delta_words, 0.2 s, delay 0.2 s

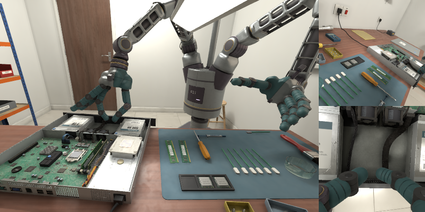R -226 306 635, -14 94 -33, -99 -14 1, 14, tips 0 -23 231, 37 160 210, 0 20 235, -37 160 210. L 402 152 522, -83 7 -55, -54 -38 75, 202, tips 0 120 232, 37 -117 234, 0 -117 234, -37 -117 234. Camera 358, 1 36 93, 100 -4 0

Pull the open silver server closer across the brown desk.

R down 4 away 9 tipaway 1 ccw 1 open 3t500497502i500506495m500500500r500506495 L away 1
